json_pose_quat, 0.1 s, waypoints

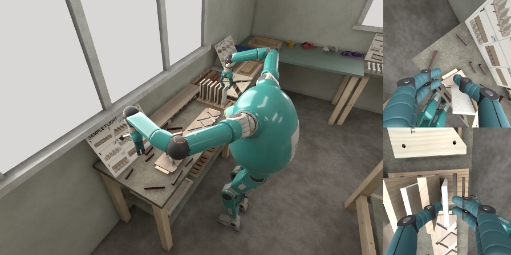R 389 -458 181, 1 -1 -100, -100 0 -1, 18, tips 0 -18 146, 12 17 146, -12 17 147. L 466 474 252, -1 1 -100, 80 -60 -1, 22, tips 0 20 145, 12 -19 146, -12 -19 146. Base. Camera -166 988 1064, 40 -65 -65, -86 -52 -1
{"right": {"position": [0.389, -0.458, 0.181], "rotation": [0.001, 0.707, -0.708, 0.005], "gripper": 0.018, "thumb": [0.000, -0.018, 0.146], "index": [0.012, 0.017, 0.146], "middle": [-0.012, 0.017, 0.147]}, "left": {"position": [0.466, 0.474, 0.252], "rotation": [0.005, -0.893, -0.450, 0.001], "gripper": 0.022, "thumb": [0.000, 0.020, 0.145], "index": [0.012, -0.019, 0.146], "middle": [-0.012, -0.019, 0.146]}, "base": [0.000, 0.000, 0.000]}

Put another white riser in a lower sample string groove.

{"right": {"rotation": [0.001, 0.701, -0.713, 0.003], "thumb": [0.000, -0.016, 0.146], "index": [0.012, 0.016, 0.147], "middle": [-0.012, 0.015, 0.147]}, "left": {"rotation": [0.000, -0.895, -0.447, 0.001]}}
